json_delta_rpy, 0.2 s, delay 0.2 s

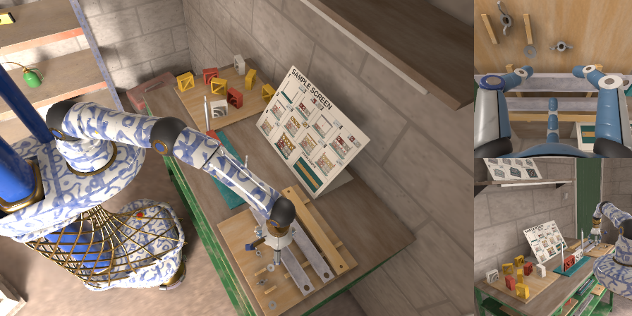R 462 -505 65, 6 -1 -100, 50 86 3, 72, tips 0 -44 147, 38 22 147, -38 22 146. Base. Camera 196 -733 992, 28 51 -81, 88 -48 0

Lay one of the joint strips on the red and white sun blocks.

{"arm": {"position": {"x": 7.8, "y": 3.7, "z": -10.4}, "grip": 0.49, "thumb": {"thumb_x": 0.0, "thumb_y": 1.2, "thumb_z": 0.0}, "index": {"index_x": -1.3, "index_y": -0.1, "index_z": 0.0}, "middle": {"middle_x": 1.2, "middle_y": -1.2, "middle_z": 0.0}}}
